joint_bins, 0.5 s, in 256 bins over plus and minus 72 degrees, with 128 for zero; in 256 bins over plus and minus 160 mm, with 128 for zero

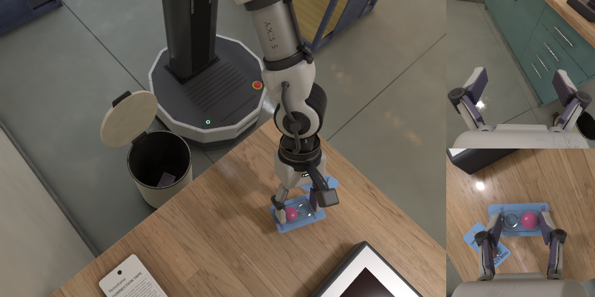R joints 127 17 85 -51 -16 -128, 707 -416 971, 45 -18 -87, -39 -92 -2, 57. L joints 125 45 118 112 -49 7, 580 316 961, 78 -53 -32, -46 -84 28, 96. Torso joints 679. Camera 710 -659 1593, -27 32 -91, 67 74 6

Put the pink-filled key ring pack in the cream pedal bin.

153 131 163 97 110 179 146 128 128 128 128 128 128 255 128
